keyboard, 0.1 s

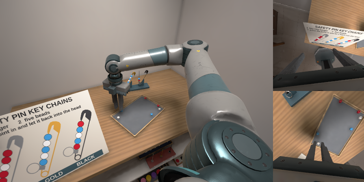R -98 502 516, 0 100 1, 90 0 -43, 21. L -404 230 152, 0 100 0, 67 0 74, 128. Base. Head -48 37. Camera 1402, 0 60 80, 100 0 0

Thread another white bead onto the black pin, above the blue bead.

R> f6 s1 q1
